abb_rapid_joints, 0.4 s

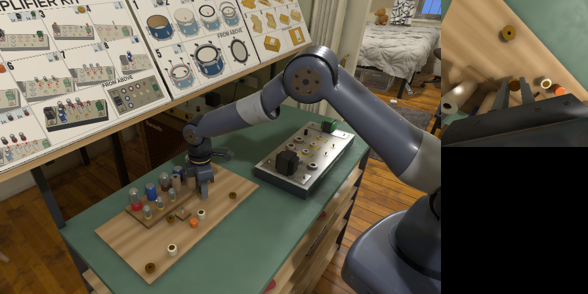R joints -29 64 55 0 61 -45, 575 289 47, -1 -1 -100, -96 27 1, 24. Torso joints 542. Base. Camera -27 611 647, 71 -46 -54, -56 -83 -2
MoveAbsJ [-29.3,64.1,55.4,-0.1,61.0,-45.2], vmax, fine, tool0;
g_MoveTo 23.8;
Set_torso [541.6];
Set_base [0.0,0.0,0.0];

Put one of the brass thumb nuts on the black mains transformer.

MoveAbsJ [-29.0,61.1,60.7,-0.2,58.9,-50.2], vmax, fine, tool0;
g_MoveTo 11.9;
